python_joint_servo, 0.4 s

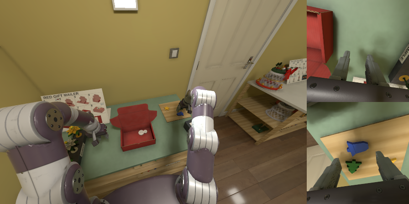R joints 26 52 -2 79 12 36 -34, 577 -414 84, 30 -1 -95, 2 100 0, 77. L joints 5 23 -3 123 7 28 -11, 433 210 126, 15 -4 -99, -1 100 -4, 36. Torso joints 581. Base. Camera 24 -20 726, 73 -18 -66, -23 -97 0
right.servo_j([0.461, 0.899, -0.030, 1.370, 0.214, 0.636, -0.593])
right.gripper.move(0.077)
left.servo_j([0.092, 0.408, -0.044, 2.150, 0.124, 0.480, -0.185])
left.gripper.move(0.036)
torso.move(0.581)
base.move(0.000, 0.000, 0.000)

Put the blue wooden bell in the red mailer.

right.servo_j([0.456, 0.963, -0.023, 1.318, 0.223, 0.620, -0.614])
right.gripper.move(0.089)
left.servo_j([0.091, 0.409, -0.044, 2.149, 0.124, 0.481, -0.184])
